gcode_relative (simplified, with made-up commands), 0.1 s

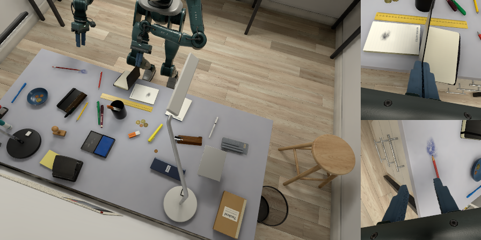R 457 -293 106, 56 0 -83, 82 8 56, 42. L 470 72 97, 76 2 -65, -6 -99 -10, 1. Base. Camera 1183 510 1111, -41 -9 -91, -32 95 5

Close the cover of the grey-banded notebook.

T2 G91 G1 X0.5 Y-10.3 Z-0.6 A0.6 B1.6 C0.6 S0.0
